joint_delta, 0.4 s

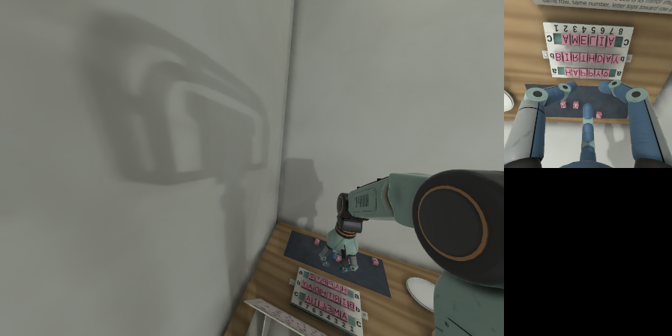R joints 15 17 106 3 48 -50, 436 -121 175, 0 0 -100, 84 54 0, 38, tips 0 -27 147, 24 14 147, -23 13 146. Torso joints 261. Base. Camera 65 203 742, 90 -7 -44, -7 -100 0

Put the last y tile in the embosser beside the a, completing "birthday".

R504501500501501521499t500501500i500500500m501500500
